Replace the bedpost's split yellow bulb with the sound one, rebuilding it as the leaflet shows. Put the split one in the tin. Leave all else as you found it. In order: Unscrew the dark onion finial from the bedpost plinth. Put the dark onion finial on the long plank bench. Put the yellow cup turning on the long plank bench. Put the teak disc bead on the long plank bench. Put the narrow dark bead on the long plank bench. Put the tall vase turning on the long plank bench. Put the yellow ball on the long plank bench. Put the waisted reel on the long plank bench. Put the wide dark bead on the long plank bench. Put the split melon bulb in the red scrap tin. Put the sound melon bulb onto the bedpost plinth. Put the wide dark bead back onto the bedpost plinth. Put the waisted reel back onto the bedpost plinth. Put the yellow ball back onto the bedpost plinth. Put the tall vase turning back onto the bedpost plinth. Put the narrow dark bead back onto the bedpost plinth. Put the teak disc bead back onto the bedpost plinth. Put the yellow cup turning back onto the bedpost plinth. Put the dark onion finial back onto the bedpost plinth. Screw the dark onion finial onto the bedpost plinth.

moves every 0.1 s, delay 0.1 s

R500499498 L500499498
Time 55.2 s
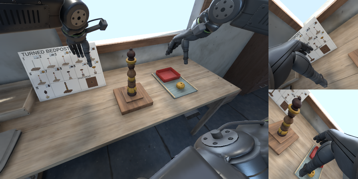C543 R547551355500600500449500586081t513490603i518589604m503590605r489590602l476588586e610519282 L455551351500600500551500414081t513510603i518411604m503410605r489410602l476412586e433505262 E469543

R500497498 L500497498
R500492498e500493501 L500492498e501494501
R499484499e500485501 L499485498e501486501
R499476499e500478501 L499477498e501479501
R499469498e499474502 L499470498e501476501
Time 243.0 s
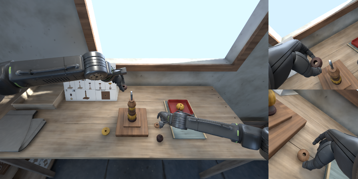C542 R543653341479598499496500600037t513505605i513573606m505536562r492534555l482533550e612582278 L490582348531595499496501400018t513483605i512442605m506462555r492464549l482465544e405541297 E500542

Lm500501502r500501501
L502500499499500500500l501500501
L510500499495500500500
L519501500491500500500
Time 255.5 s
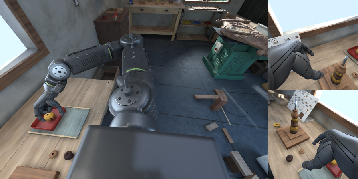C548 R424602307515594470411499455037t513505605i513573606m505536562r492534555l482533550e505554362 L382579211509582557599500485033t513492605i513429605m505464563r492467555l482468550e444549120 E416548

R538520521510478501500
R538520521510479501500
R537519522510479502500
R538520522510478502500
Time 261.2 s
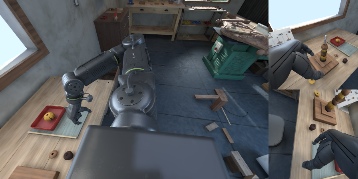C548 R434616308524596515429528435037t513505605i513573606m505536562r492534555l482533550e497555361 L414577194523579557593500462033t513492605i513429605m505464563r492467555l482468550e476552105 E416548

R452450441493535505500e439479488
R457448441492535506500e441472483
R463448442491534507500e446469480
R468449444489532508500e452464476
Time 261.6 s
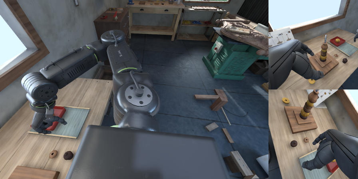C548 R418599288521598498408519466037t513505605i513573606m505536562r492534555l482533550e477546357 L414577194523579557593500462033t513492605i513429605m505464563r492467555l482468550e476552105 E416548

R474451448488530509500e459463474
R480455452488527509500e466464474
R485459457488524508500e473466476
R489464463489521508500e478469476
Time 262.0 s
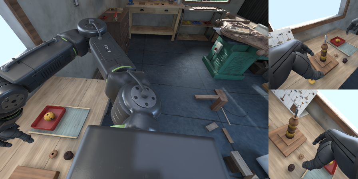C548 R410585271508598481400508495037t513505605i513573606m505536562r492534555l482533550e464535349 L414577194523579557593500462033t513492605i513429605m505464563r492467555l482468550e476552105 E416548

R492470469490517507500e483473479
R495476476492513506500e488478482
R497483483494510504500e492484488
R499489489496506503500e495490492
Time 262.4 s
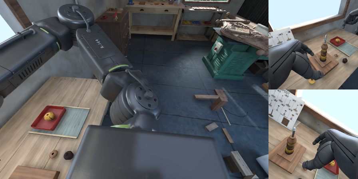C548 R407577263498596472401501511037t513505605i513573606m505536562r492534555l482533550e460526342 L414578194523579557593500462033t513492605i513429605m505464563r492467555l482468550e476552105 E416548

hold
hold
hold
hold
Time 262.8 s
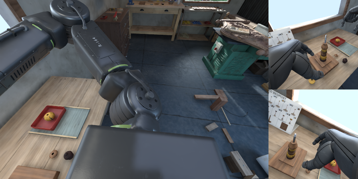C548 R406575261496595470401500514037t513505605i513573606m505536562r492534555l482533550e459525341 L414577194523579557593500462033t513492605i513429605m505464563r492467555l482468550e476552105 E416548

hold
hold
R502500501
R502500502
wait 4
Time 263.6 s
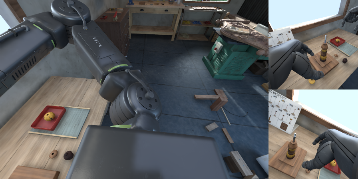C548 R406575261496595470401500514037t513505605i513573606m505536562r492534555l482533550e459525342 L414577194523579557593500462033t513492605i513429605m505464563r492467555l482468550e476552105 E416548

E508500
E528498
E556496
E588494
E616492
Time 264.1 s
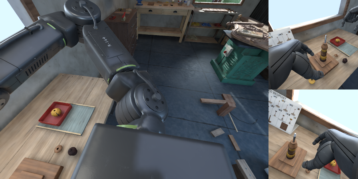C547 R414575279490595471406500534037t513505605i513573606m505536562r492534555l482533550e482526348 L408578212534579551583500445033t513492605i513429605m505464563r492467555l482468550e452552112 E427547

E638490
E652489
E657489
E652489
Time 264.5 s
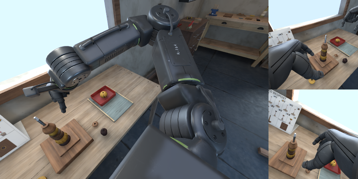C545 R459576321475595483444500583037t513505605i513573606m505536562r492534555l482533550e554526337 L414579271558579521535500406033t513492605i513429605m505464563r492467555l482468550e391553165 E463545

E638490
E616492
E588494
L501499499 E554496
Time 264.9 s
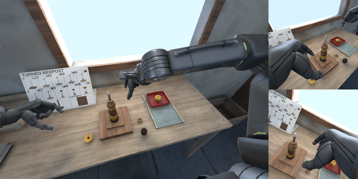C543 R507577331470595497490500600037t513505605i513573606m505536562r492534555l482533550e598527299 L444579307561579491486500401033t513492605i513429605m505464563r492467555l482468550e373554226 E492543

hold
hold
hold
hold
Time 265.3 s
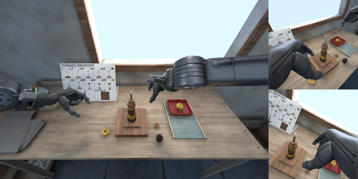C542 R521577329470595501504500600037t513505605i513573606m505536562r492534555l482533550e607527285 L455579315559579483472500404033t513492605i513429605m505464563r492467555l482468550e373554243 E500542

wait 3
B500501503
B500505508
B500509515
B500513523
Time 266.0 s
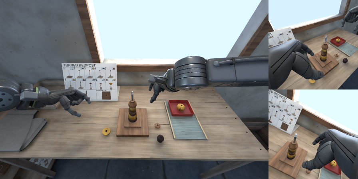C542 R520577329469595501504500600037t513505605i513573606m505536562r492534555l482533550e604527286 L455579315559579483472500404033t513492605i513429605m505464563r492467555l482468550e371554242 E500542

R497499499500500500500 B500516530
B500520536
B500524542
B500527548
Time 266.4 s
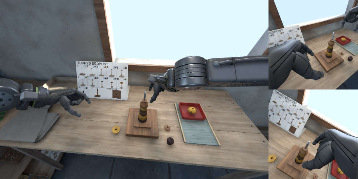C542 R521577329469595501504500600037t513505605i513573606m505536562r492534555l482533550e603527287 L455579314559579483472500404033t513492605i513429605m505464563r492467555l482468550e371554241 E500542

B499530554
B499533559
B499536564
B499538568
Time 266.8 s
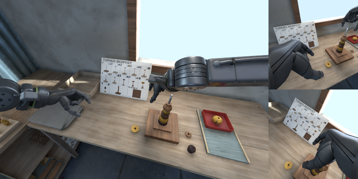C542 R521577329469595501504500600037t513505605i513573606m505536562r492534555l482533550e602527287 L455579314559579483472500404033t513492605i513429605m505464563r492467555l482468550e370554239 E500542

B498540572
B498542575
B498544578
B498545581
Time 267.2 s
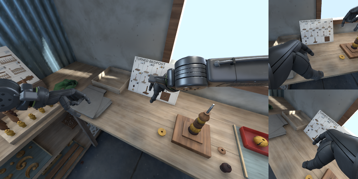C542 R521577329469595501504500600037t513505605i513573606m505536562r492534555l482533550e606527285 L455579314559579483472500404033t513492605i513429605m505464563r492467555l482468550e373554243 E500542

B498546582
B498547583
B498547583
B498546583
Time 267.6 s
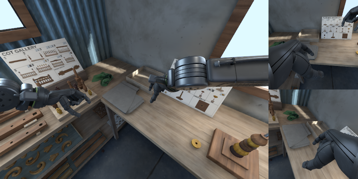C542 R521577329469595501504500600037t513505605i513573606m505536562r492534555l482533550e607527284 L455579314559579483472500404033t513492605i513429605m505464563r492467555l482468550e373554242 E500542

B498546582
B498545581
B498544579
B498543577
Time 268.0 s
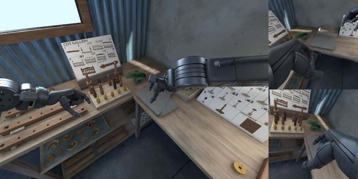C542 R521577329469595501504500600037t513505605i513573606m505536562r492534555l482533550e607527284 L455579314559579483472500404033t513492605i513429605m505464563r492467555l482468550e373554242 E500542

B498541574
B498539570
B499537565
B499534561
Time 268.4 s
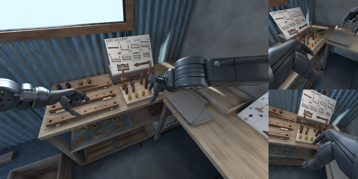C542 R521577329469595501504500600037t513505605i513573606m505536562r492534555l482533550e607527285 L455579314559579483472500404033t513492605i513429605m505464563r492467555l482468550e374554243 E500542

B499531556
B499528550
B500525544
B500521538
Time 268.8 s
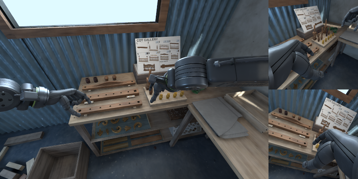C542 R521577329469595501504500600037t513505605i513573606m505536562r492534555l482533550e607527285 L455579314559579483472500404033t513492605i513429605m505464563r492467555l482468550e374554243 E500542

B500518532
B500514526
B500510519
B500506511
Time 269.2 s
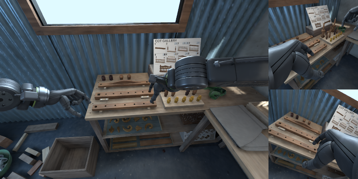C542 R521577329469595501504500600037t513505605i513573606m505536562r492534555l482533550e607527285 L455579315559579483472500404033t513492605i513429605m505464563r492467555l482468550e373554242 E500542

hold
hold
hold
hold
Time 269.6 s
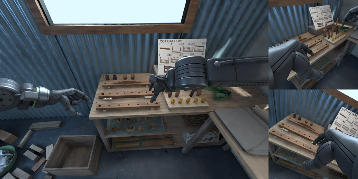C542 R521577329469595501504500600037t513505605i513573606m505536562r492534555l482533550e606527285 L455579315559579483472500404033t513492605i513429605m505464563r492467555l482468550e373554243 E500542

hold
hold
R500501499 L501501499
R501504499e500505500 L501504499e500505501
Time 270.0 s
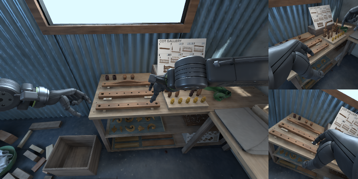C542 R521577329469595501504500600037t513505605i513573606m505536562r492534555l482533550e607527285 L455579315559579483472500404033t513492605i513429605m505464563r492467555l482468550e373554243 E500542

R501509499e500510500 L501508499e500509501
R501513499e500514500 L501513499e500514501
R501517499e500518500 L501517499e500518501
R501521499e500522500 L501521499e500522501
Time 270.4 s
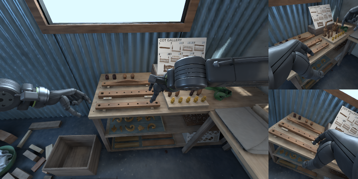C542 R521577329469595501504500600037t513505605i513573606m505536562r492534555l482533550e607527285 L455580315559579483472500404033t513492605i513429605m505464563r492467555l482468550e373554243 E500542

R501525499e500526500 L501525499e500525501
R501529499e500528501 L501529499e500527500
R501532499e500530502 L501531499e500528500
R501531498e500530501 L500531498e500528500
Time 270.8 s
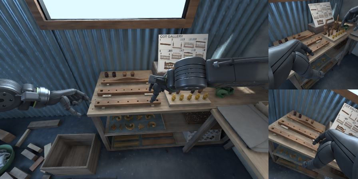C542 R521578329469595501504500600037t513505605i513573606m505536562r492534555l482533550e607528285 L455580315559579483472500404033t513492605i513429605m505464563r492467555l482468550e373554243 E500542

R500530498e500529501 L500530498e500528500
R500527499e500528501 L500528498e500528501
R500526499e500528500 L501526499e500528501
R501526499e500528500 L501526499e500528502
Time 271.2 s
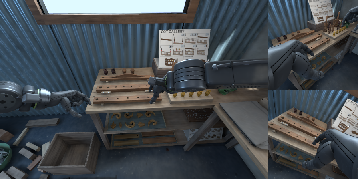C542 R521578329469595501504500600037t513505605i513573606m505536562r492534555l482533550e607529285 L455581314559579483472500404033t513492605i513429605m505464563r492467555l482468550e373555243 E500542

R501527499e500528500 L501527499e500528501
R501528499e500528500 L501528499e500528501
R501529499e500529501 L501528499e500528501
R501527499e500528500 L500527499e500528501
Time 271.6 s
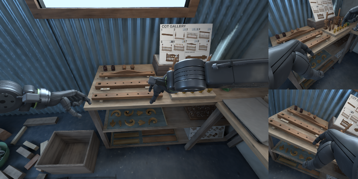C542 R521578329469595501504500600037t513505605i513573606m505536562r492534555l482533550e607529285 L455581315559579483472500404033t513492605i513429605m505464563r492467555l482468550e373555243 E500542

R501528499e500528501 L500527499e500528501
R500527499e500528500 L500527499e500528501
R500528499e500529501 L501528499e500528501
R500527499e500528501 L501527499e500528501
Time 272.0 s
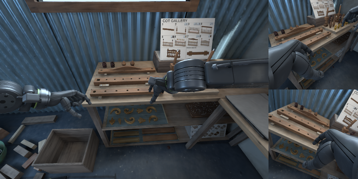C542 R521579329469595501504500600037t513505605i513573606m505536562r492534555l482533550e607529286 L455581315559579483472500404033t513492605i513429605m505464563r492467555l482468550e373555243 E500542

R501526499e500527500 L501526499e500527501
R501526499e500527500 L501525499e500527501
R501525499e500527500 L501525499e500527501
R501527499e500528500 L500527499e500527501
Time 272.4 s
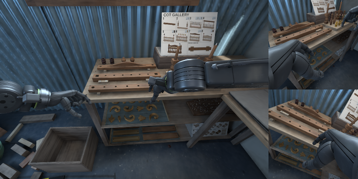C542 R521578329469595501504500600037t513505605i513573606m505536562r492534555l482533550e607528285 L455581315559579483472500404033t513492605i513429605m505464563r492467555l482468550e373554243 E500542

R501527499e500527500 L500527499e500527501
R500526499e500527500 L500526499e500527501
R500527499e500527500 L501526499e500527501
R500526499e500527500 L501526499e500527501
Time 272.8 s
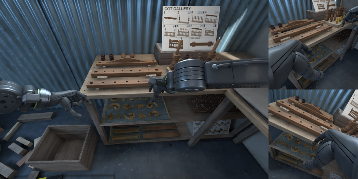C542 R521578329469595501504500600037t513505605i513573606m505536562r492534555l482533550e607529285 L455581315559579483472500404033t513492605i513429605m505464563r492467555l482468550e373555243 E500542

R501527499e500527500 L501527499e500527501
R501527499e500528500 L500527499e500527501
R501527499e500528500 L500527499e500527501
R500527499e500528501 L500527499e500527501
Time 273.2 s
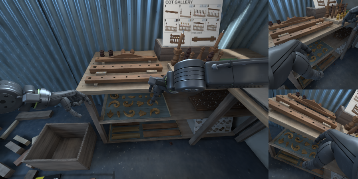C542 R521579329469595501504500600037t513505605i513573606m505536562r492534555l482533550e607529286 L455581315559579483472500404033t513492605i513429605m505464563r492467555l482468550e373555243 E500542

R500526499e500527500 L501526499e500527501
R500525499e500527500 L501525499e500527501
R501525499e500527500 L501525499e500527501
R501525499e500527500 L501525499e500527501
